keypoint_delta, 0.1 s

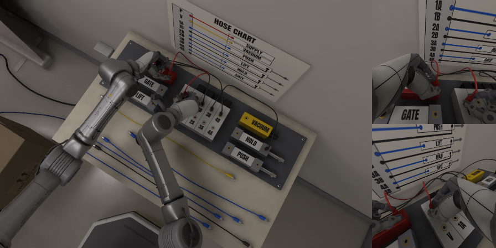R -2 1013 355, -10 77 63, 99 0 16, 4, tips 16 36 134, 18 64 136, 7 49 68, -11 47 60. L -65 1002 440, 63 75 -18, -27 0 -96, 10, tips 15 -32 134, 17 -69 135, 7 -47 79, -11 -43 71. Base. Camera 1087, 0 97 23, 100 0 0

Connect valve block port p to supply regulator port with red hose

R502488490493500499507499501t499495500i499506500m500499505r500499504 L489487503498501496501501505t500500500i500499500m500500501r500500501 B500500500
